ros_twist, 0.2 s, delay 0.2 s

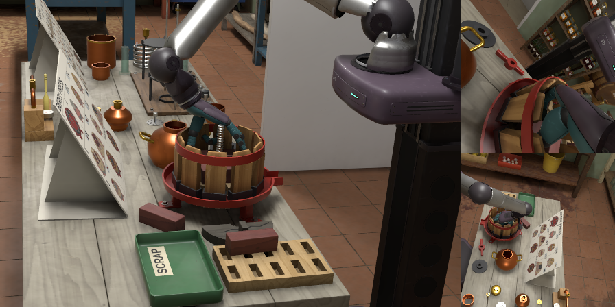R 439 -35 105, 2 24 -97, -99 -10 -4, 66, tips 14 -6 124, 20 32 78, 4 118 123, -13 114 119, -30 108 100. Base. Camera 832 1543 799, -25 -89 -39, -97 24 6

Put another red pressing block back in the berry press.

twist: {linear: {x: 0.022, y: 0.019, z: 0.211}, angular: {x: -0.02, y: 0.00, z: -0.13}}
gripper: {position: 0.066}
thumb: {thumb_x: 0.000, thumb_y: 0.000, thumb_z: 0.000}
index: {index_x: 0.000, index_y: 0.000, index_z: 0.000}
middle: {middle_x: 0.000, middle_y: 0.000, middle_z: 0.000}
ring: {ring_x: 0.000, ring_y: 0.000, ring_z: 0.000}
little: {little_x: 0.000, little_y: 0.000, little_z: 0.000}
cmd_vel: {linear: {x: 0.000, y: 0.000}, angular: {z: 0.00}}
